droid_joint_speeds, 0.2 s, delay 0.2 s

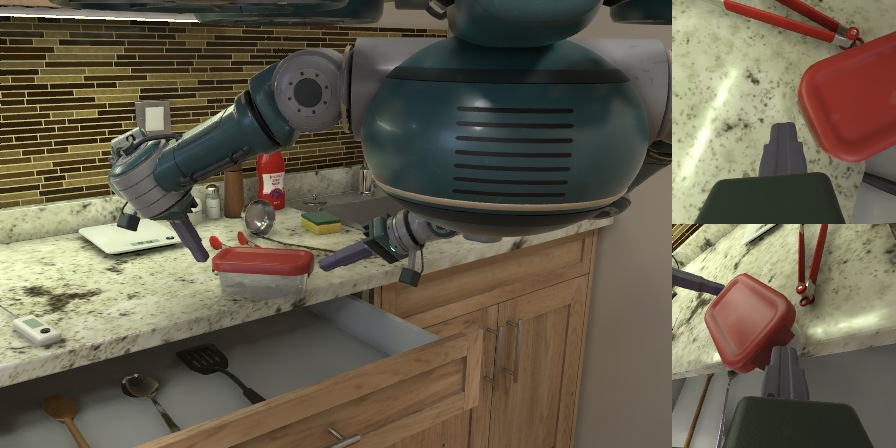R joints 55 -4 -94 67 -129 13 -128, 343 234 973, 24 85 -47, 60 -51 -62, 0. L joints 2 60 16 71 81 -78 -44, 340 460 979, 44 -27 -86, -33 -94 12, 0. Torso joints 665. Camera -714 71 1328, 96 14 -26, 14 -99 1

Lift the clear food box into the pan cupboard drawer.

[0.07, -0.19, -0.15, -0.25, 0.19, -0.12, -0.03, 1.00, -0.11, -0.04, 0.04, 0.19, -0.04, 0.04, 0.14, 0.99, 0.000]
